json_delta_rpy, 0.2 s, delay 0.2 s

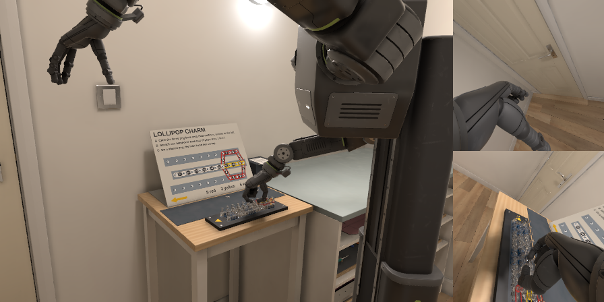R 214 -335 41, 0 0 -100, 99 12 0, 6, tips 15 26 91, 15 53 92, 5 37 62, -8 35 55, -18 33 49. L 568 71 461, 0 0 -100, -100 0 0, 81, tips 13 10 103, 18 -89 104, 3 -89 105, -11 -90 102, -24 -88 86. Base. Camera 238 682 466, 7 -97 -23, -100 -8 1

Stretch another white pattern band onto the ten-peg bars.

{"right": {"position": {"x": 0.7, "y": -1.6, "z": 8.3}, "rotation": {"roll": 0.0, "pitch": 0.0, "yaw": 3.0}}}
